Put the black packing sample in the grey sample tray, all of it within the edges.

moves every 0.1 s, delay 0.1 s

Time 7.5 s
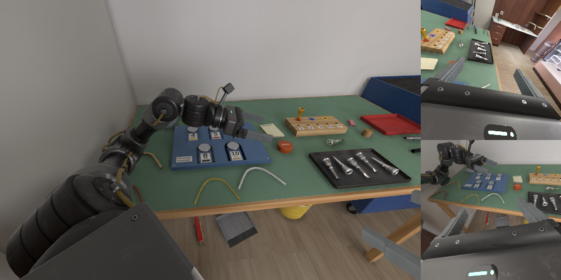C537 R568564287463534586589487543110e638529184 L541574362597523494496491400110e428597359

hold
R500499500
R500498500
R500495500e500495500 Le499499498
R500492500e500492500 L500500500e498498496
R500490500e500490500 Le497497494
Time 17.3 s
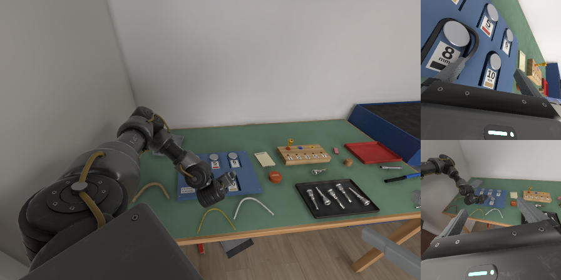C537 R568564287464534587589487543110e638529184 L513657384526558578580442517110e445578371

L499500514
L499500514
L500498513
L499496511
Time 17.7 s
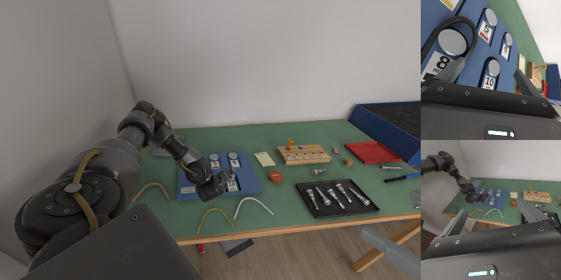C537 R568564287464534587589487543110e638529184 L512657389526558578580442516110e447574372

L500495511
L499495512
L500496515
L500497517
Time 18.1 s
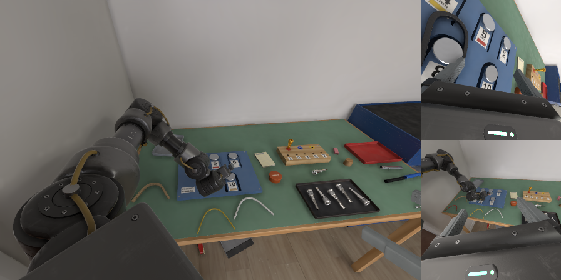C537 R568564287464534586589487543110e638529184 L512655394525558578580442517110e445572372

L499499518e494496500
L498498517500500500494e489501498
L496492513499499502500e487503497
L494487509497498504474
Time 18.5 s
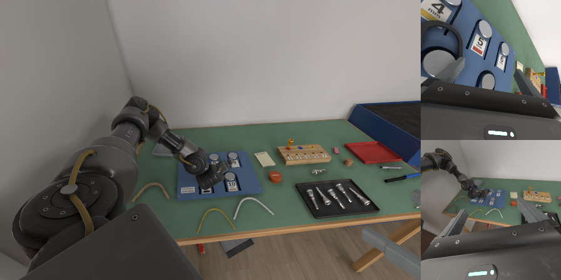C537 R568564287463535586589487543110e638529183 L511654400525558578580442517106e443570371

L491490505495496508500
L487499504493495511500
L486504503492494513479e525506503
L483507504491492515500e533501504
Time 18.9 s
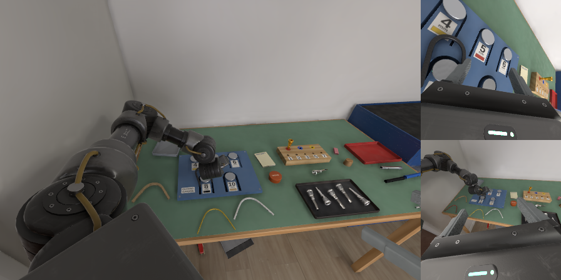C537 R568564287464534586589487543110e638529184 L508652402515565574585453524077e442573371

L479509504489490519474e542495505
L476509505487489522500e546489504
L475508504487488522485e547483503
L479506503489490519500e541484501
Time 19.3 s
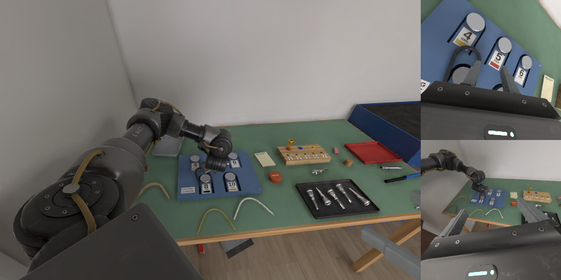C537 R568564287464535586589487543110e638529184 L500655404490576564589479540037e455571372

L484504502492492515500e533487500
L490502501494495510500e523492499
L495501501e514493499
hold
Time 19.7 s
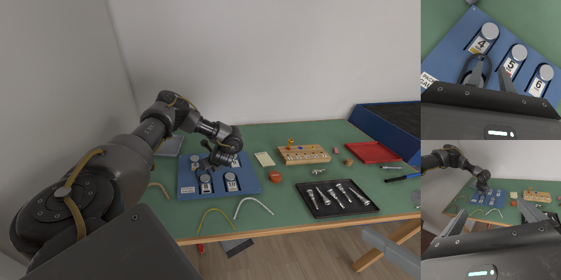C537 R568564287464535586589487543110e638529184 L494657405470579554587499549034e467566373

L499500500
hold
hold
L500501500500500500496
L500507504500499501500e505500500
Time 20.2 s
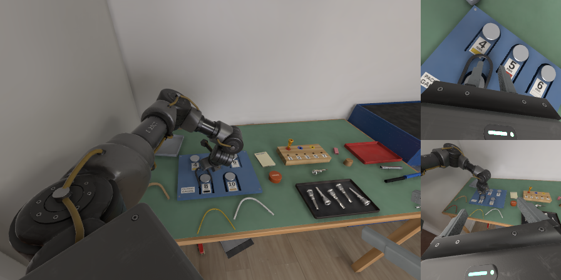C537 R568564287463534586589487543110e638529184 L494657405470579554587500549034e468565373

L499514507500499501494e510500499
L500517508e511504498
L500515505
L500513502
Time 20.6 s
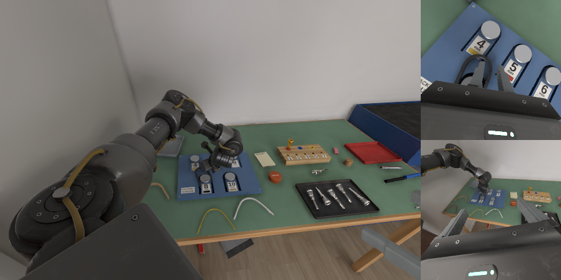C537 R568564287464534586589487543110e638529184 L494662407469579553587501550028e471565372

L499511500
hold
L500503500
hold
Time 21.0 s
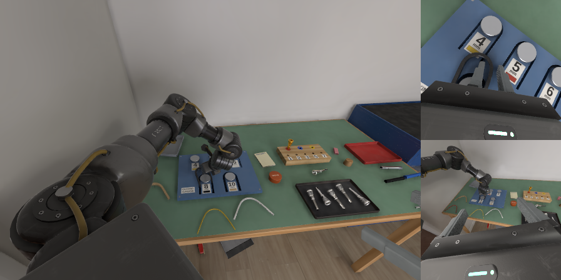C537 R568564287464534586589487543110e638529184 L494665408469579553587500550028e472568372

L500501500500500500472
hold
hold
hold
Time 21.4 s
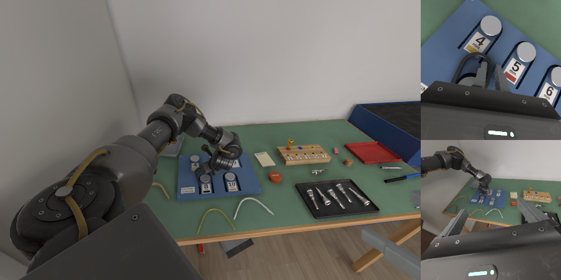C537 R568564287463534586589487543110e638529184 L494665407469578554587500550012e472568372

L499501500
hold
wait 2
L499491500
L498480501
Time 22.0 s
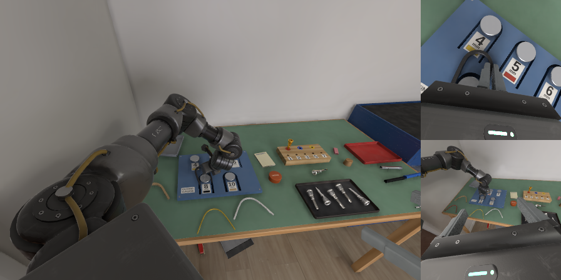C537 R568564287463534586589487543110e638529184 L494665407469579554587500550006e472568372

L497466503
L494457505501501500500e489467503
L489452510502502501500e485461502
L481451516504504502500e476464502
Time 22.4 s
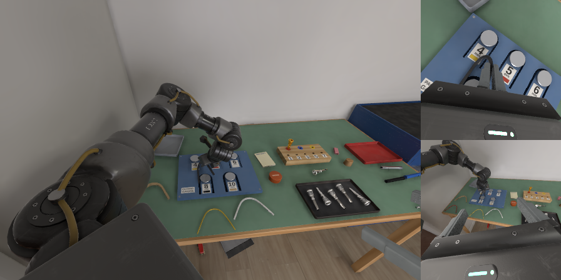C537 R568564287463535586589487543110e638529183 L492652409470578554587500549006e469560373

L471458524504504503500e465474501
L462468530504504503500e456481499
L457479534504504502500e450490497
L456485536504504501500e447498495
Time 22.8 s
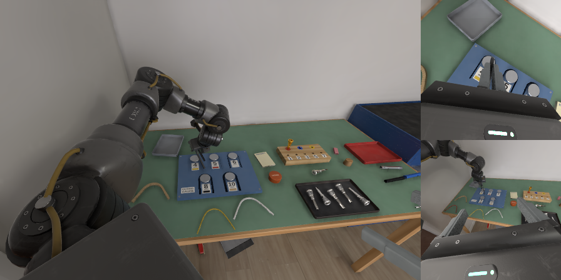C537 R568564287463534586589487543110e638529184 L481637418470574560590500544006e456549373

L454490537504503501500e448506494
L454494537503503501500e450510492
L454496537503503501500e452513490
L454498536503503501500e455515488
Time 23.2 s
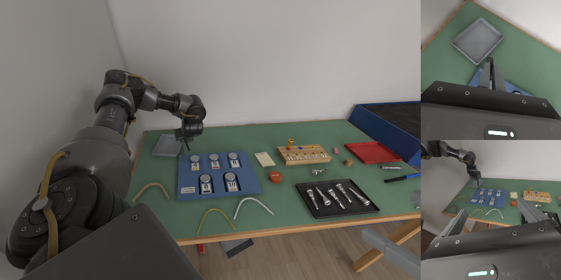C537 R568564287463534586589487543110e638529184 L463634433472572564591500541006e437550371

L453499536503502501500e461515487
L452500537503502501500
L455501536
L457501535502502501500
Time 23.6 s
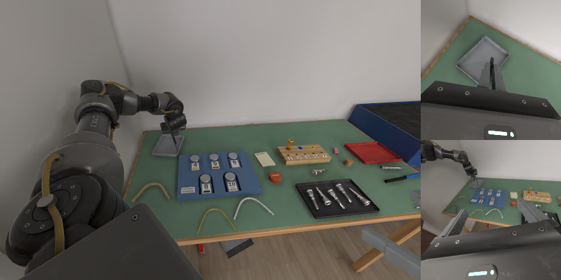C537 R568564287463535586589487543110e638529183 L445633447472569566592501538006e422555366

L463501530502502500500
L469501525502502500500
L478501518
L486500512
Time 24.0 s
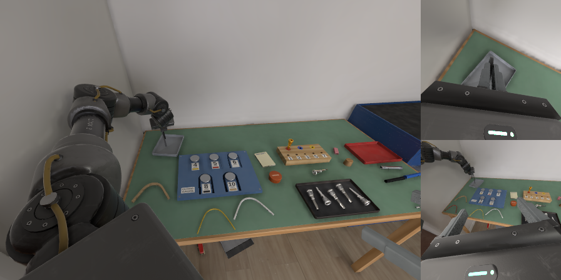C537 R568564287463535586589487543110e638529183 L431634458473568568593500536006e417557364

L493500506
L497500503
hold
hold
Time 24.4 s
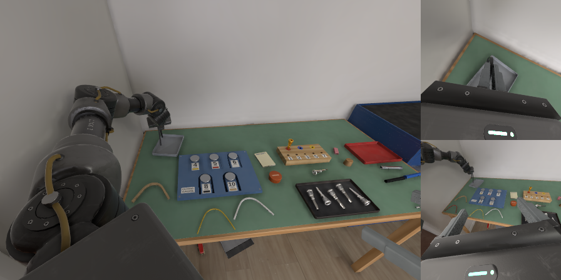C537 R568564287463535586589487543110e638529184 L428634460473568569593500536006e417558364

hold
hold
hold
hold
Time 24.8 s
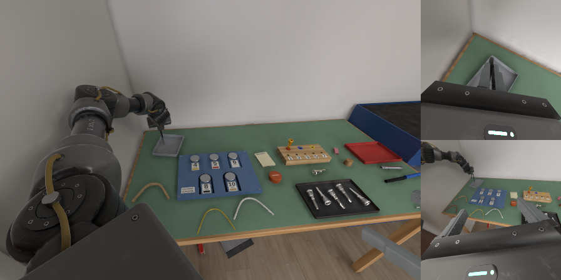C537 R568564287464535586589487543110e638529183 L428634460473568569593500536006e418558364

hold
hold
hold
hold
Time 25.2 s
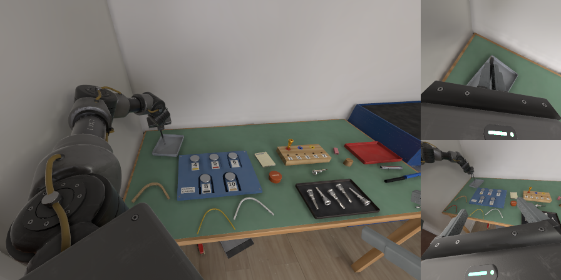C537 R568564287463535586589487543110e638529183 L428634460473568569593500536006e418558364

hold
hold
hold
hold
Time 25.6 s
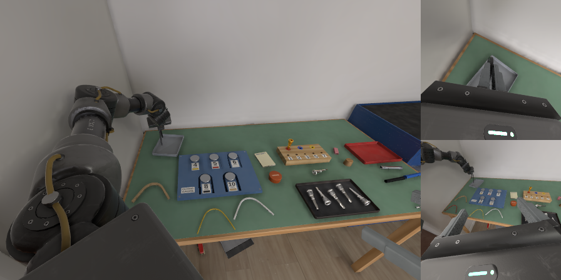C537 R568564287464535586589487543110e638529183 L428634460473568569593500536006e418558364

hold
hold
hold
hold
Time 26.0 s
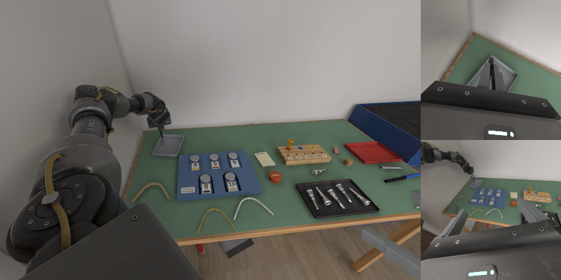C537 R568564287464535586589487543110e638529183 L428634460473568569593500536006e418558364

hold
hold
hold
hold
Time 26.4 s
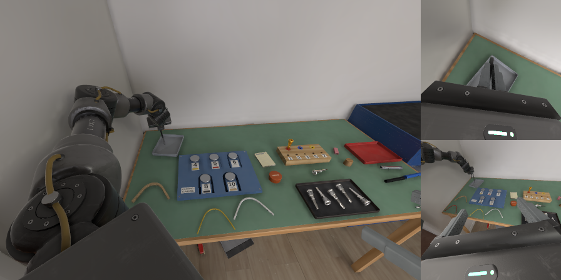C537 R568564287464535586589487543110e638529183 L428634460473568569593500536006e418558364

hold
hold
hold
L501512500501500500500
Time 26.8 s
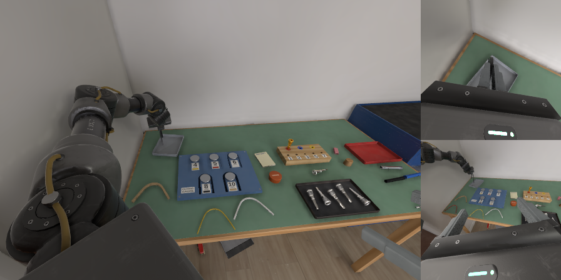C537 R568564287463535586589487543110e638529183 L428634460473568569593500536006e418558364

L503525501
L509535505501500501500
L515536510
L520536512
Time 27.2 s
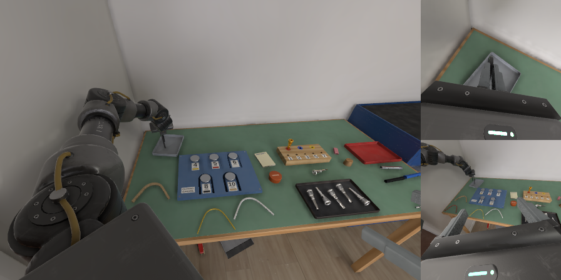C537 R568564287464535586589487543110e638529184 L430644462473567569593500536006e422561366

L521535512
L520533512
L517530511
L513526508
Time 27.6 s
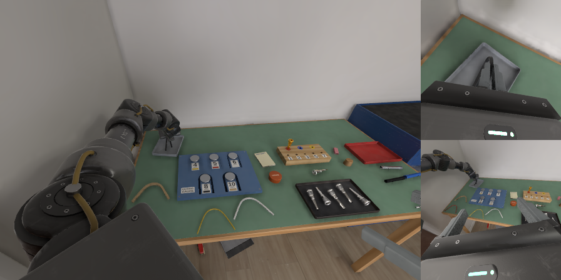C537 R568564287464535586589487543110e638529184 L437657467473567569593500536006e438572370

L509522505
L506519503
L504517502
L502511500
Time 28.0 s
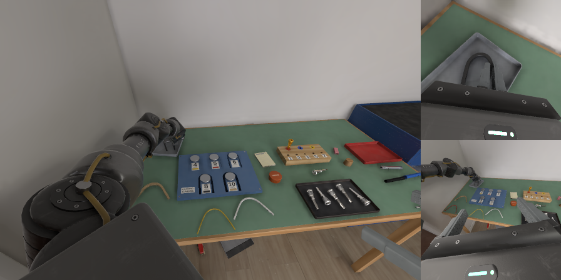C537 R568564287464535586589487543110e638529184 L441667469473567569593500536006e451585369

L501504500
hold
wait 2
L500500500500500500513
hold
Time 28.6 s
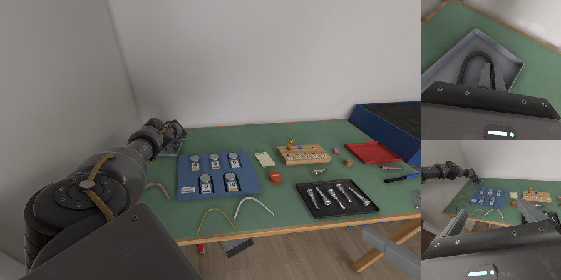C537 R568564287464535586589487543110e638529184 L441668469473567569593500536006e453587368

hold
hold
L500493499
L501482496
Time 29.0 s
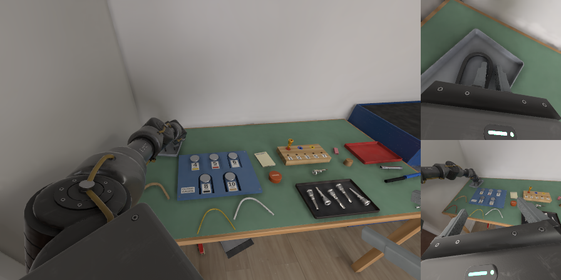C537 R568564287463535586589487543110e638529184 L441668469473567569593500536019e453587368

L503470491500500500519
L506463483
L509458476500500500531
L511455470
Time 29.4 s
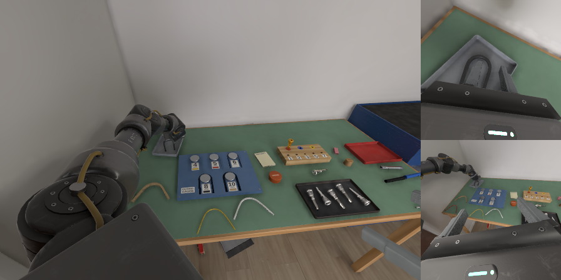C537 R568564287463535586589487543110e638529183 L443659465473567569593501536038e442574370

L512457470500500500528
L510463474
L507474482
L504487492
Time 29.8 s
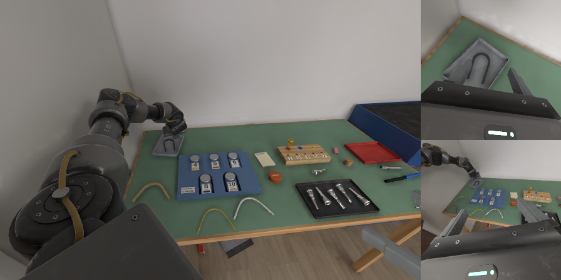C537 R568564287463534586589487543110e638529184 L447642455473566570593500536080e428562369

L501497498
hold
hold
hold
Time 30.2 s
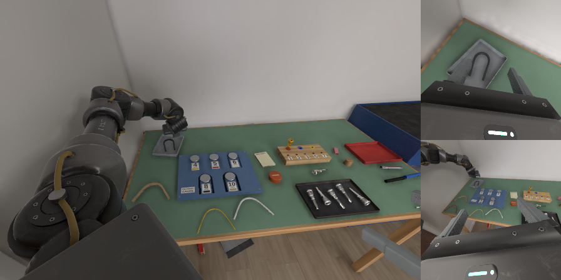C537 R568564287463535586589487543110e638529183 L448639452473566570593500536080e426560368

hold
hold
hold
hold
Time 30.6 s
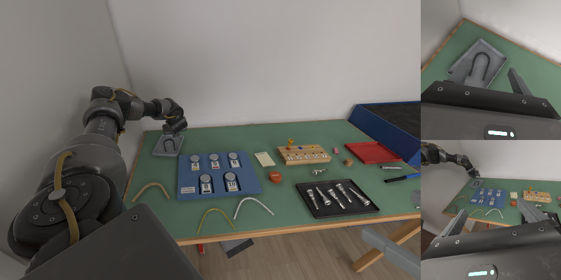C537 R568564287464534586589487543110e638529184 L448639453473566570593500536080e426560368

hold
hold
hold
hold
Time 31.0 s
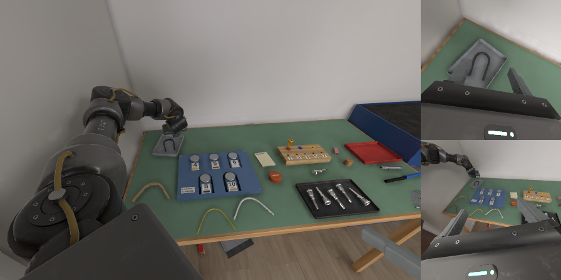C537 R568564287463535586589487543110e638529184 L448639452473566570593501536080e426560368

hold
hold
hold
hold
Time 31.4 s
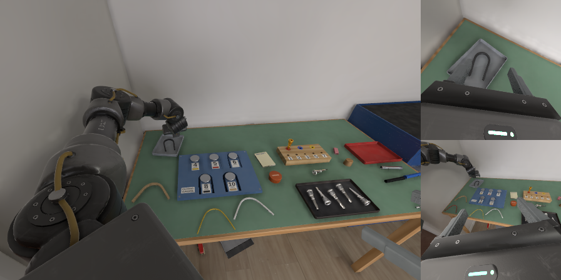C537 R568564287463535586589487543110e638529184 L448639452473566570593501536080e426560368

done
